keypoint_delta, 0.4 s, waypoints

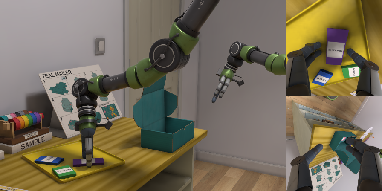R 331 322 1579, -47 73 -50, 7 -53 -84, 59, tips 0 -39 146, 12 38 147, -12 38 147. L -185 457 1164, 0 100 0, 19 0 -98, 65, tips 0 42 146, 12 -40 147, -12 -41 147. Base. Camera 478, 0 20 98, 100 -1 0

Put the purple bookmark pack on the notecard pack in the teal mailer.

R500500500499503504500498496t500500500i500500500m500500500 L500501500497499517503499483t500489498i500508499m500508499 B500500500
